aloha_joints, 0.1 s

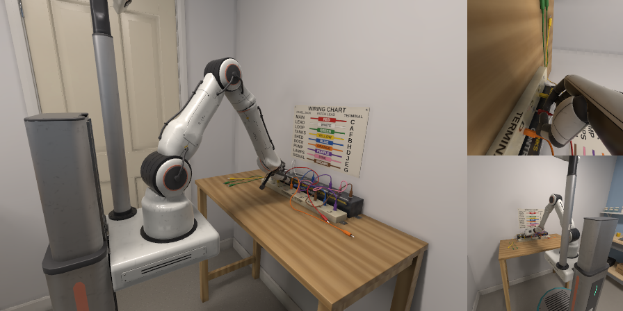R joints -11 30 118 -28 -43 -35, 728 203 60, 83 -8 -55, 11 99 1, 0, tips 26 52 155, 26 80 157, 9 63 91, -14 61 81, -31 59 73. Torso joints 556. Base. Camera -81 -642 472, 48 84 -24, 87 -50 1
[-0.196, 0.528, 2.060, -0.491, -0.748, -0.612, 0.00, 0.026, 0.052, 0.155, 0.026, 0.080, 0.157, 0.009, 0.063, 0.091, -0.014, 0.061, 0.081, -0.031, 0.059, 0.073, 0.556, 0.000, 0.000, 0.000]

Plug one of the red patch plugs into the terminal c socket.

[-0.196, 0.536, 2.059, -0.484, -0.755, -0.616, 0.00, 0.027, 0.056, 0.153, 0.027, 0.076, 0.155, 0.009, 0.063, 0.091, -0.015, 0.061, 0.080, -0.030, 0.059, 0.073, 0.556, 0.000, 0.000, 0.000]
